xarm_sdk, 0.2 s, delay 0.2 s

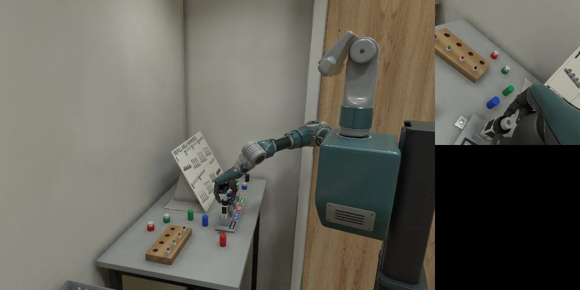R 484 -148 110, 0 0 -100, 97 25 0, 17, tips 17 23 124, 15 66 125, 7 45 70, -10 42 62, -21 41 56. Base. Camera 1 799 617, 46 -85 -26, -88 -48 1
arm.set_servo_cartesian([483.7, -148.4, 110.4, -179.8, -0.3, 104.7])
arm.set_gripper_position(153)
arm.move_thumb(16.9, 23.0, 124.4)
arm.move_index(15.4, 66.1, 125.5)
arm.move_middle(6.7, 44.6, 69.7)
arm.move_ring(-9.6, 41.6, 61.6)
arm.move_little(-21.4, 40.7, 55.5)
base.move(0.0, 0.0, 0.0)

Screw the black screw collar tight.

arm.set_servo_cartesian([484.0, -149.0, 110.4, -179.8, -0.2, 104.6])
arm.set_gripper_position(47)
arm.move_thumb(0.0, 32.3, 124.4)
arm.move_index(32.2, 57.7, 125.6)
arm.move_middle(6.7, 44.6, 68.9)
arm.move_ring(-9.6, 41.6, 60.9)
arm.move_little(-20.8, 40.8, 54.7)
base.move(0.0, -0.1, 0.0)
